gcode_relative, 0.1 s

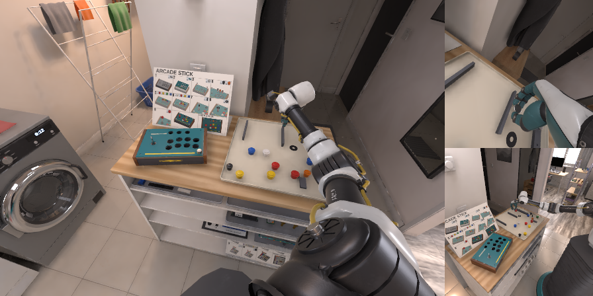R 439 -723 117, -1 0 -100, 60 -80 0, 13, tips 15 33 124, 24 61 125, 6 62 125, -10 42 56, -22 41 51. Base. Head -38 42. Camera 70 -58 611, 57 -45 -69, -61 -79 1

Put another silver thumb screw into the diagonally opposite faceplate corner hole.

G91 G1 X11.7 Y15.8 Z1.5 A-0.1 B-0.2 C4.1 S0.4
